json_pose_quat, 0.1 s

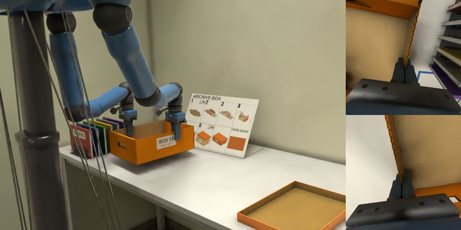R 539 100 127, -1 0 -100, -3 100 0, 7. L 414 325 127, 0 -1 -100, -2 100 -1, 7. Base. Camera -463 -1258 617, 57 79 -22, 80 -60 -5
{"right": {"position": [0.539, 0.100, 0.127], "rotation": [0.004, 0.013, -1.000, 0.002], "gripper": 0.007}, "left": {"position": [0.414, 0.325, 0.127], "rotation": [0.002, 0.011, -1.000, 0.003], "gripper": 0.007}, "base": [0.000, 0.000, 0.000]}

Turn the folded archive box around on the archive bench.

{"right": {"position": [0.532, 0.098, 0.132], "rotation": [-0.001, 0.013, -1.000, 0.000], "gripper": 0.000}, "left": {"position": [0.407, 0.322, 0.131], "rotation": [-0.001, 0.010, -1.000, 0.001], "gripper": 0.000}, "base": [-0.035, -0.018, 0.048]}
